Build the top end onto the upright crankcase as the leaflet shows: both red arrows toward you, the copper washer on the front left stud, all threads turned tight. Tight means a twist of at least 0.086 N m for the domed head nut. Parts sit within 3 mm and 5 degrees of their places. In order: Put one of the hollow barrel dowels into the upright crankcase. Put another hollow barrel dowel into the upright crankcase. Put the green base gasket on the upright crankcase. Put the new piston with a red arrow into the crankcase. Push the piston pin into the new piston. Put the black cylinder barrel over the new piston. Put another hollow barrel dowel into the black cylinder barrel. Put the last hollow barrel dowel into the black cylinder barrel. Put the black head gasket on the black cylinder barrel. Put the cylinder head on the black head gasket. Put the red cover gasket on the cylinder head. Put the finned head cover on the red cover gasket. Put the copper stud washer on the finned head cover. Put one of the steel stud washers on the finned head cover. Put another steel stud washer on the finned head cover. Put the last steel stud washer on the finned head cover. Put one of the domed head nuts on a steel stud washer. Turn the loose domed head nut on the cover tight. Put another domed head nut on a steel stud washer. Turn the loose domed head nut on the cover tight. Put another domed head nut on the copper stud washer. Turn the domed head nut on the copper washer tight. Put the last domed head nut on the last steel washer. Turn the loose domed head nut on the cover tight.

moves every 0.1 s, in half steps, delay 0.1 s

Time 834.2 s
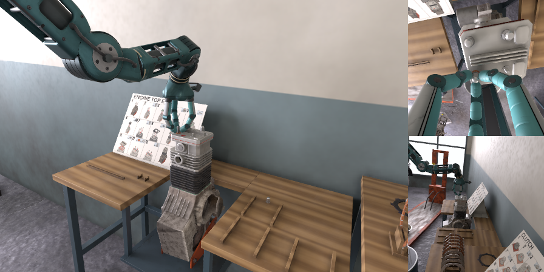C518 R482559449500600499544499410014t500484652i513508652m488507652e447504382

R500496502508384492500
R500498500512384488500t500501500
R498498498512386482500m499501500
R498498498508386480500
R496498498503386478500
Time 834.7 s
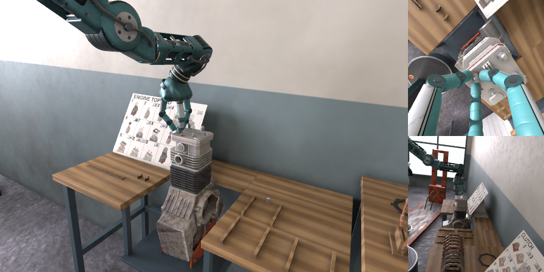C518 R482558449508599511599493492015t500484652i514508652m487508652e455490390

R498498498501386476500
R496500500497386474500t500499500
R498500500493388474500
R498498500487388476500
R500500500484388478500
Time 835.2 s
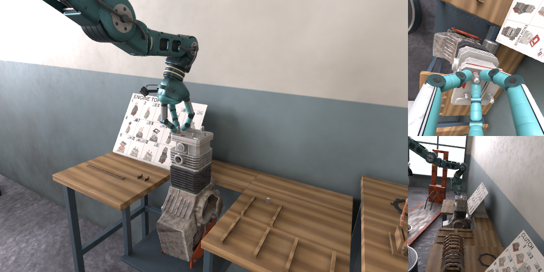C518 R482558449513597520556476580016t500484652i514508652m486508652e450486397

R500500502480386482500
R500500502478388487500i501500500
R500500504476388491500
R500502502476386495500
R502502502476386499500
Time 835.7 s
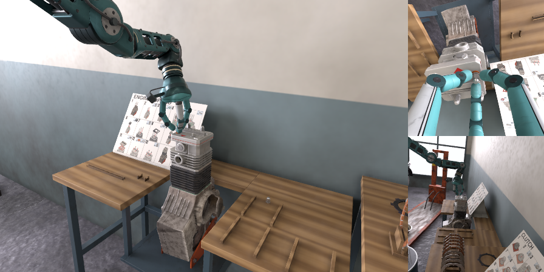C518 R482558450507599512458492590016t500484652i514508652m486508652e443487400

R502502500478386501500m499500500
R500500500484386500500
R498502500488384502500
R500500500494384502500
R502500498498392500500
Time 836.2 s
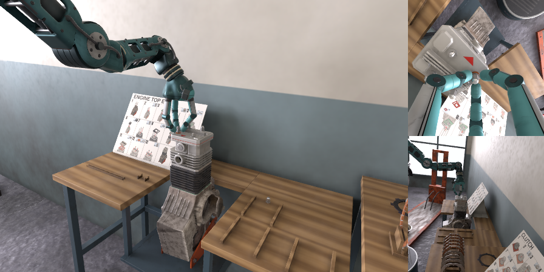C518 R482558450500600500400500510017t500484652i514508652m486508652e437499393

R502500496500432498500
R500500498502474498500
hold
hold
R500500500
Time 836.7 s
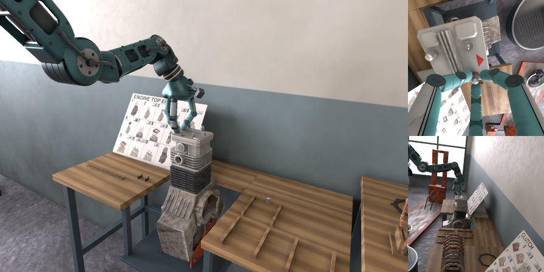C518 R482558450501600500405501469017t500484652i514508652m486508652e435507386

hold
R500500498498480502500t500504500i496498500m503498500
R500502500498444502500
R500502500500428500500t500504500i496498500
R500502500502438500500t500499500i496498500m504498500
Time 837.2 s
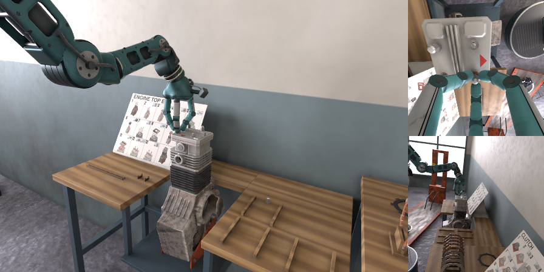C518 R482559450500600499415500447011t500486653i512507652m487507652e436508384

R500502498500458500500t500501500i499500500m501500500
R500502500500476500500t500506498i494497497m505497497
R500502500500514500500t500510496i491494494m510494494
R498502500500568500500i491495495
R498500500500604500500
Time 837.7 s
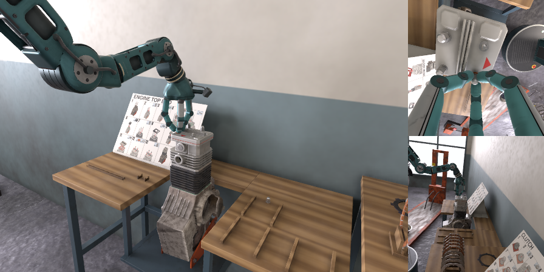C518 R482559450500600500424500435008t500487653i509505652m489507652e437510381

R500500500500616500500t500510495i491495495m511494494
R500500500500618500500t500511494i489494494m512493493
R500500500502620498500t500511494i489493493
R500500498508618496500m512492492
R498498498514618496500
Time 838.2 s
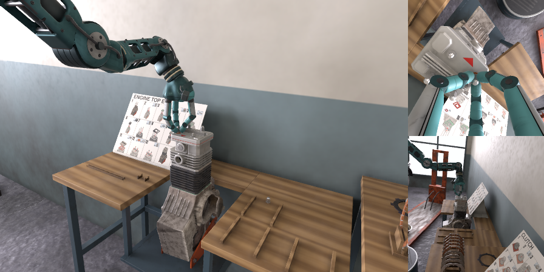C518 R482559450501600501405500533007t500488652i509505651m489506652e437499393

R498498498520618498500
R500496496524618499500
R500496496524618503500
R500496496524616507500
R500496496522616513500
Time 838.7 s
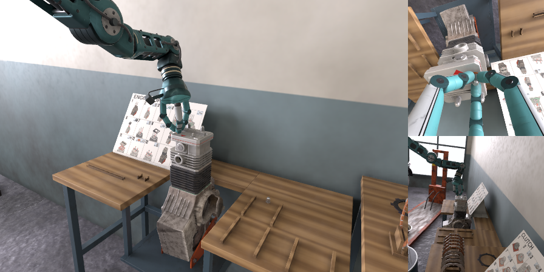C518 R482559450510598515482487597007t500488652i509505651m489507652e443487400

R500496496522616517500
R500496496518616520500
R502496498515616524500
R502498498511616526500
R502498500507616526500t500508496i486492491
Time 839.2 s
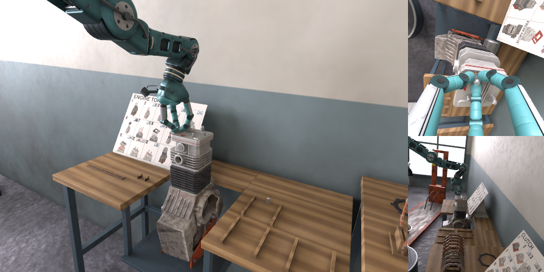C518 R482559450512598518576479562007t500489651i511506652m489506651e451485397

R502498500503616526500
R502498500499618524500
R502498500495618522500
R502500500490620518500
R502500500492620514500i486493492m511494495
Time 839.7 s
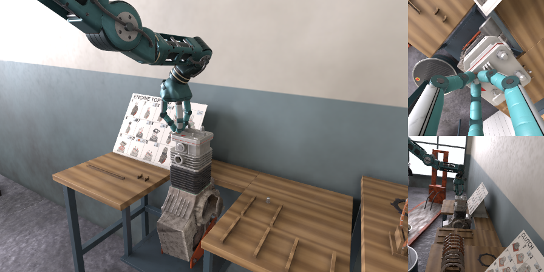C518 R482559450505600505593497465007t500488652i511506652m490506651e455490390

R502500498496620508500
R500500496500618504500
R500500496500620500500t500510495i486493492m511495494
R500500498502620498500
R500500498502620498500
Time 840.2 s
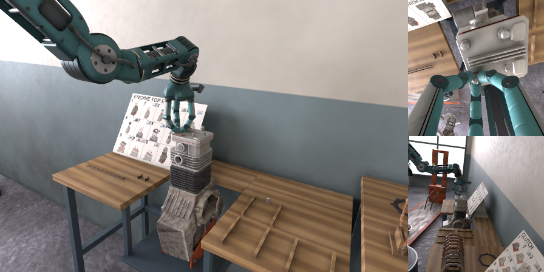C518 R482559450499600498515499401007t500487652i510506652m491505651e446505381

R500500498502594498500
R500500498502548496500
R500500498502514496500m510495494
Rm511495494
Rm511495494
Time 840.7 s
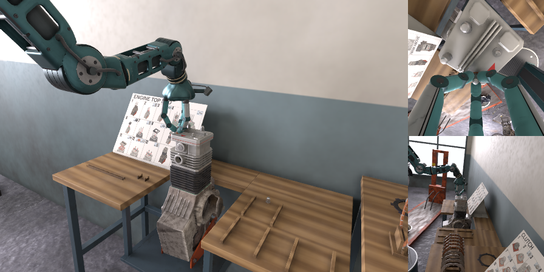C518 R482559450500600500462500408007t500487652i510506652m490506651e439510379

R500500498500498498500t500505497i493496496m506498497
R500498498500496498500t500501500i499500500m501500500
R500498498500470498500t500499500i501500500m499500500
R500496498500428500500t500498500i503502500m497501500
R500498498500398500500t500498500m497502500
R504498502502386500500i503502500
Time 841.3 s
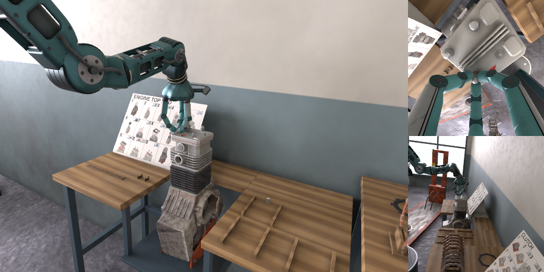C518 R482559449500600499485499401010t500485653i511506652m490506651e441509379

R504498502502384500500t500500499
R502496502504384498500
R500498500506384494500
R498498500510384488500
R498498498510386484500
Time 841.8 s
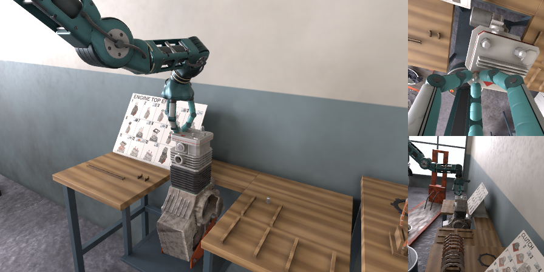C518 R482559449502600502577499436015t500484652i514508652m487507651e453496386

R498498498510386482500m499501501
R498496500506384480500
R498498500503386476500
R498498500499386474500
R498500498495388474500
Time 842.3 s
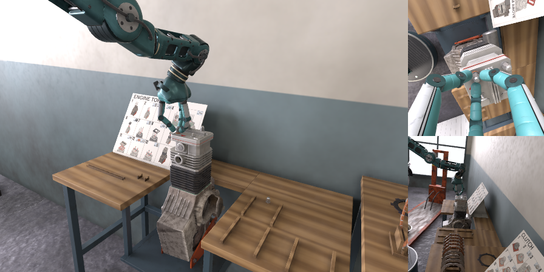C518 R482558449511598516593485533016t500484652i514508652m486508652e454486394

R498498500489388476500t500499501
R498500500486388478500
R500500502482388480500
R500500502478388485500
R500500502476386489500
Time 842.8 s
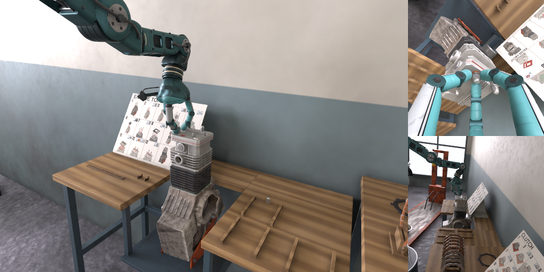C518 R482558449512597519518479596016t500483653i514508652m486508652e446486399

R500500502476386493500
R500502502476386497500
R500502502478386499500m499500500
R502502500482386500500
R500502500486386502500i500500501
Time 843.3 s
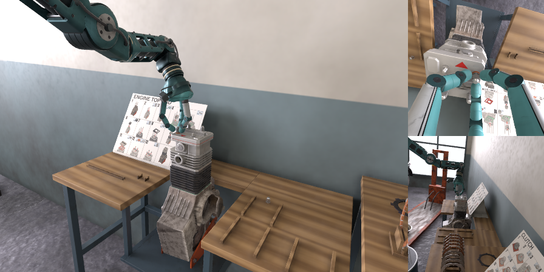C518 R482558450503600506425498566016t500483653i514508652m487508652e439492399

R500502500490384502500
R500502498496384500500
R500500498500410500500
R502498498500456498500
R500498500500486500500
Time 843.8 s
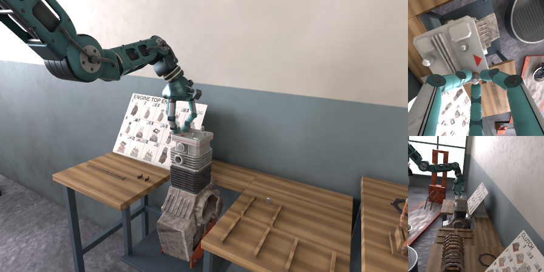C518 R482559450500600500403500475017t500483653i514508653m486508652e436506387

R500502500500498500500
R500502500
R500502500500482500500t500506500i495497500m504498501
R498500498500446502500
R500500498500430500500t500506500i494497500m505497500
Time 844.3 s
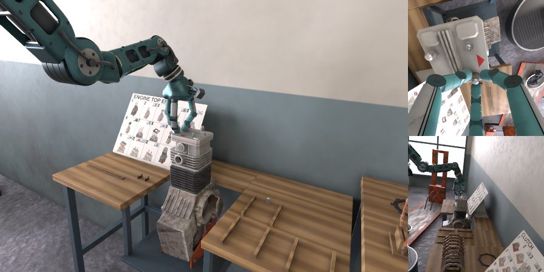C518 R482559450501600500406500465015t500484653i513508653m486508653e435507385

R500502498500438500500t500501499m502499499
R500504498500458500500t500506497i494496496m507496496
R500504500500476500500t500511495i489494493m512493493
R498502500500514500500t500514493i486492490m516491490
R498502500500566502500i487492492
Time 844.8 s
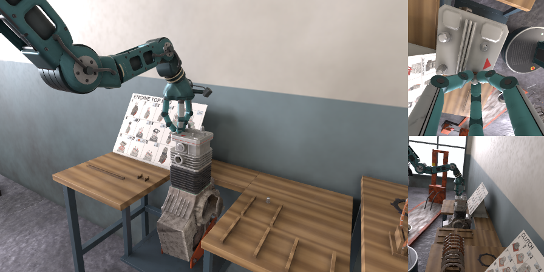C518 R482559450501600500431500427009t500487653i509505653m488507653e437510381

R498502500500604502500m515491491
R498500500500618500500i488493493
R498500500500618498500
R498500500502618498500
R500500498508618498500
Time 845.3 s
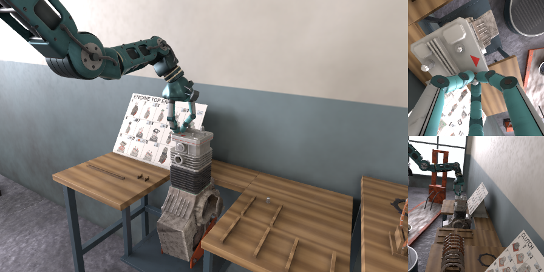C518 R482559450500600501400500501007t500487653i509505652m489506652e436503390

R500500498514618496500
R500498496518618498500
R500498496522618499500
R500498496524618503500t500510495i489493493
R500498496524616507500
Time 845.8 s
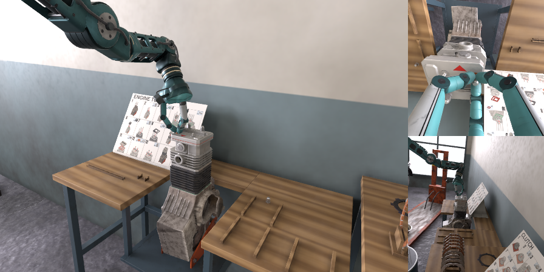C518 R482559450507599511452493587004t500490652i507504651m490506652e441489400

R500496496524616511500
R502498496522616517500i488493492
R502498498518616522500
R502496498515616524500
R502498498509616524500t500507496i486493491
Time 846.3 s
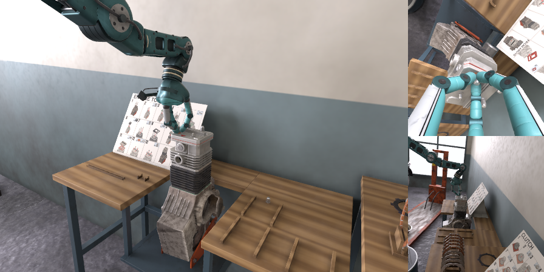C518 R482559450513597520552477582004t500491651i508505652m490506652e449485398

R504498500505616526500
R504498500503616526500
R504500500499618524500
R504500498495618522500
R504502498492620518500i484492491m515493492
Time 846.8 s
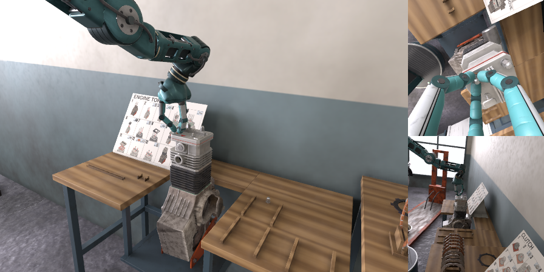C518 R482559450508599510600493495007t500489652i510506653m490506652e455488392

R502502498492620514500i484492491m514494492
R502502498494620508500t500510495i484492490m514494492
R500502496498618504500i484492490m514494492
R500502496500618500500i484492490m514494492
R498502496502620498500i485492491m514494492
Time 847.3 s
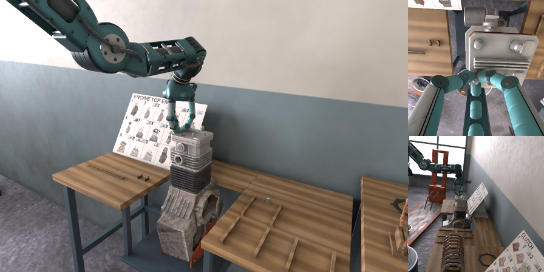C518 R482559450500600499545499411007t500488652i510506652m490506652e449502383

R498502496502620498500i485492491m514495492
R498502496502594498500i485492491m514495492
R498502498502548498500i485492491m514495493
Rm514495493
R500500498t500511495i488493493
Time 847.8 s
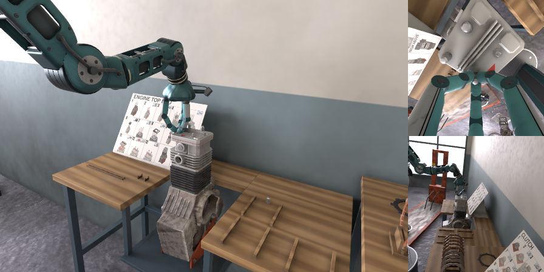C518 R482559450499600500463499407004t500488652i508505651m492505651e440510379

R500500498500500496500
hold
hold
hold
R500502498500498500500t500506497i493496496m507496496
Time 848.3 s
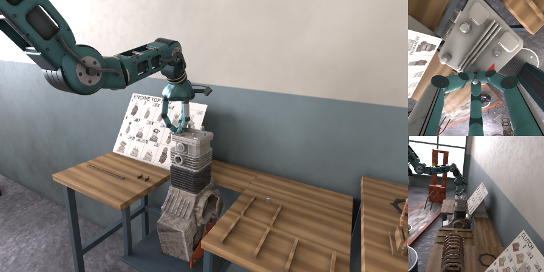C518 R482559450500600500462500408007t500487653i509505652m491505652e439510379

R500500498500488500500t500501500i499500500m501500500
R500498498500448498500t500498501i502501501m498501501
R500498498500408498500t500498500i502501500m497501500
R502498500500386498500t500498499i503501500m497502500
R504498502502382500500t500497499i504502500m496502500
